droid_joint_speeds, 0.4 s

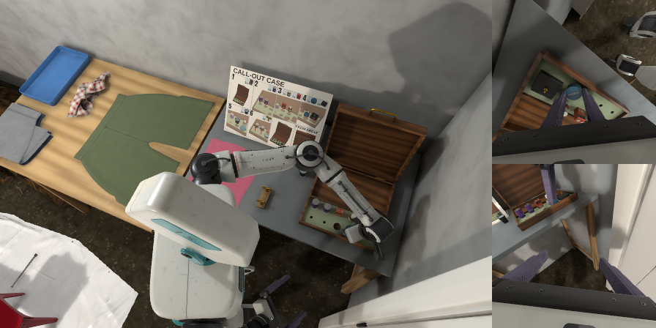R joints -34 40 -31 137 -4 -33 43, 300 -81 809, 65 51 -56, 36 -86 -37, 128. L joints 88 11 -107 64 91 -90 -17, 525 137 858, -10 28 -96, -94 -34 0, 39. Torso joints 375. Base. Camera 229 -205 2114, -6 45 -89, 100 -3 -8

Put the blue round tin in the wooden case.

[0.00, 0.00, 0.00, 0.00, 0.00, 0.00, 0.00, 0.00, 0.04, 0.03, 0.02, 0.05, 0.01, -0.03, 0.02, 0.61, 0.000, 0.000, 0.000, 0.000]
